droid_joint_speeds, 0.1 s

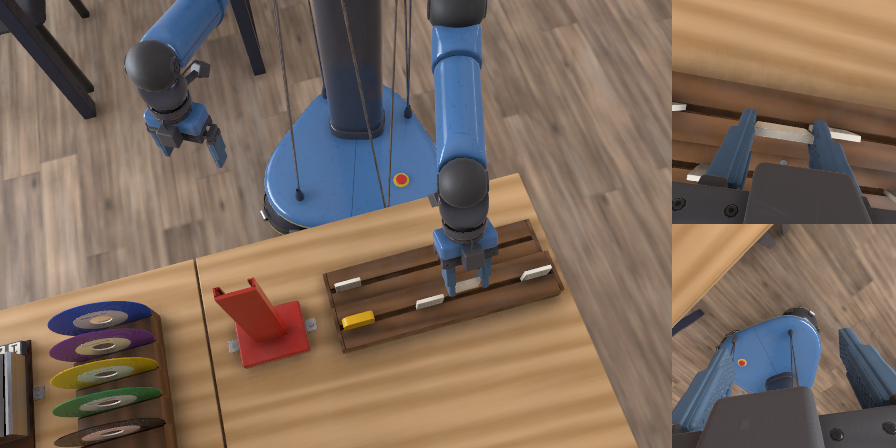R joints 5 -7 122 0 -110 7, 395 -240 203, 8 -1 -100, -21 -98 -1, 94. L joints 1 11 82 -8 -69 18, 593 255 115, 40 13 -91, 31 -95 0, 49. Torso joints 786. Base. Camera 910 124 1107, -39 -10 -92, -7 99 -8

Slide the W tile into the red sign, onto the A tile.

[0.00, 0.00, -0.01, 0.00, 0.00, 0.00, 0.00, -0.32, 0.12, 0.45, -0.11, -0.61, 0.24, 0.58, 0.000, 0.000, 0.000, 0.00]
